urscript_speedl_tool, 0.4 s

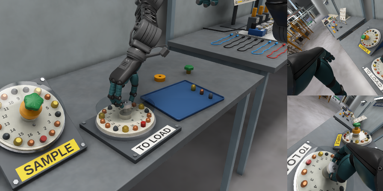R -54 408 733, 0 100 0, -73 0 -68, 31, tips 14 23 124, 23 69 125, 5 69 125, -11 43 55. L 157 71 589, 0 100 0, 68 0 73, 96, tips 15 12 123, 21 -106 124, 4 -106 125, -13 -107 122. Base. Camera 507, 1 47 88, 100 -1 0

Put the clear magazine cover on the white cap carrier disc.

speedl(in_tool([-0.001, 0.001, 0.025, 0.00, 0.00, 0.00]), a=5) # right
rq_move(212) # right
set_thumb([0.000, 0.000, 0.000]) # right
set_index([0.000, 0.000, 0.000]) # right
set_middle([0.000, 0.000, 0.000]) # right
set_ring([0.000, 0.000, 0.000]) # right
speedl(in_tool([0.000, 0.000, 0.000, 0.00, 0.00, 0.00]), a=5) # left
rq_move(0) # left
set_thumb([0.000, 0.000, 0.000]) # left
set_index([0.000, 0.000, 0.000]) # left
set_middle([0.000, 0.000, 0.000]) # left
set_ring([0.000, 0.000, 0.000]) # left
set_base([0.000, 0.000, 0.000])
